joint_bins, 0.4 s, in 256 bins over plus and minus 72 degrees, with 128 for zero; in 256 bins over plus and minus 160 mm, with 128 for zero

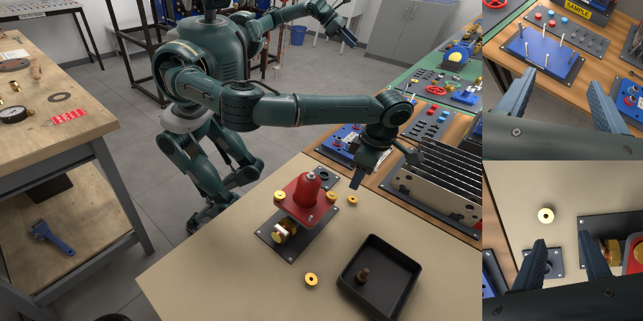R joints 100 32 -101 62 -80 89 42, 593 -247 893, 0 1 -100, -22 -97 -1, 38. L joints 122 92 -99 128 -111 64 40, 464 381 1047, 84 0 -55, 0 -100 -1, 60. Torso joints 281. Base. Camera 503 -777 1354, -31 67 -67, 90 43 1

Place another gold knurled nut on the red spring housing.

119 121 130 121 124 122 72 87 128 128 128 128 128 128 128 140 128 128 128 128
